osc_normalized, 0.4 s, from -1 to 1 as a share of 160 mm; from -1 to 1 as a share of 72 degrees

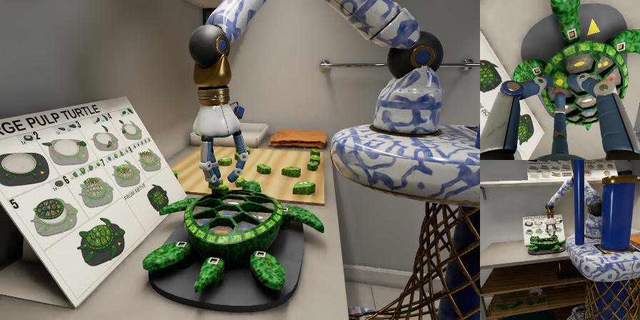R 454 246 923, -5 -3 -100, -70 72 1, 25, tips 0 -20 146, 18 10 147, -18 10 147. Base. Camera 272 847 1149, 22 -93 -29, -97 -23 -1

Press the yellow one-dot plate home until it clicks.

[0.003, 0.007, -0.013, 0.018, -0.031, 0.000, 0.84, 0.000, 0.033, 0.003, -0.038, -0.022, 0.001, 0.029, -0.021, 0.001, 0.000, 0.000, 0.000]
